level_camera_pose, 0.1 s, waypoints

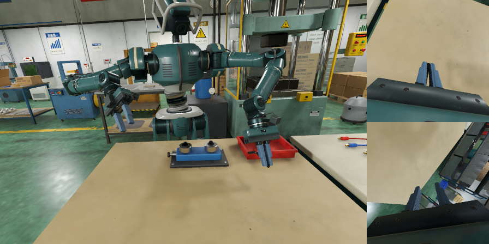R -203 207 568, 40 64 -66, 73 -65 -19, 36. L 268 360 536, 9 85 -53, -99 4 -9, 8. Base. Camera 434, -2 34 94, 100 5 0
R449552392540564434573435481036 L567590384509585447401504491008 B500500500

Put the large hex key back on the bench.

L570597381521581446406500465000
